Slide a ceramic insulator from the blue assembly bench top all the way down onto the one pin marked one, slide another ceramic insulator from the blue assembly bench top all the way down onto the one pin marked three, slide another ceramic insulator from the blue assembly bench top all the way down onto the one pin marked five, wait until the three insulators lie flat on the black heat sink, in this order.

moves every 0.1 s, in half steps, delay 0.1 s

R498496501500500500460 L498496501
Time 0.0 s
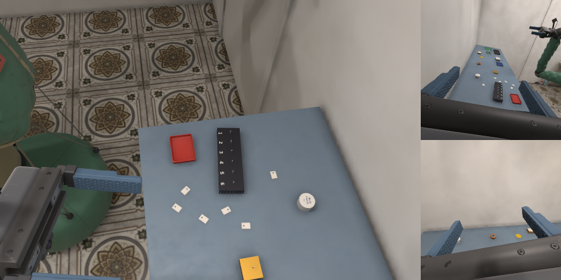C558 R486584279600507494496469405110e394687231 L544614440509507401400503492110e454686547

R499506506501502502460
R503520513506508508460
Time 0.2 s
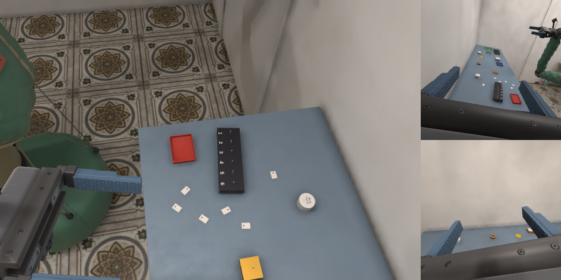C558 R486584279600507494496469405107e394687231 L544613440509507401400503492110e454686547

R510542525509512513460
R516562535512516517460
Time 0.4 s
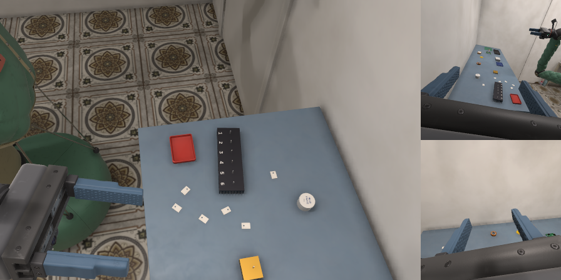C558 R487587281599511490494472404070e394686231 L544613440509507401400503492110e454686547

R518580542516518518460
R521590547516518520479 L498498501
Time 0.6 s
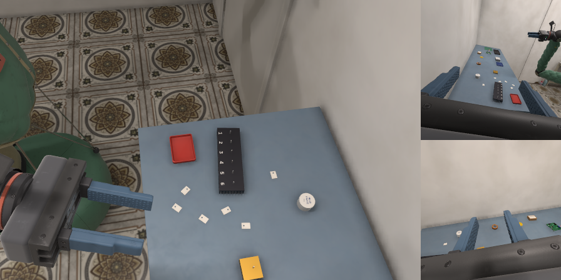C558 R489595285597518485490476403036e393685230 L544613441509507401400503492110e454686547

R522598551516518520500e491466487
R522598551516518520500e493452486
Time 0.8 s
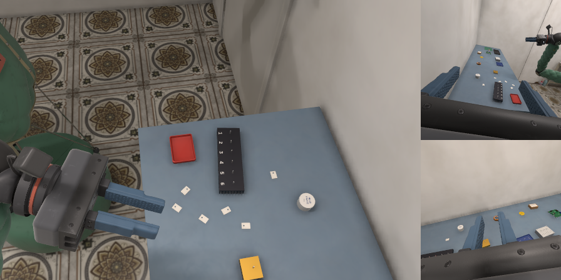C558 R492605289594526480485481403026e393683229 L544614440509507401400503492110e454686547

R522600551516518520500e498442485
R522598551516518520500e504426484
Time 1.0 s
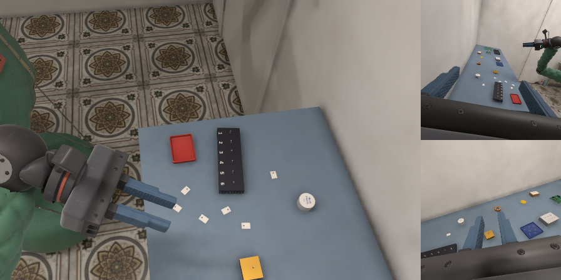C558 R494616295591534475479485403026e392679228 L544614440509507401400503492110e454686547

R522600551516518520500e506408483
R522598551516518520500e509382482
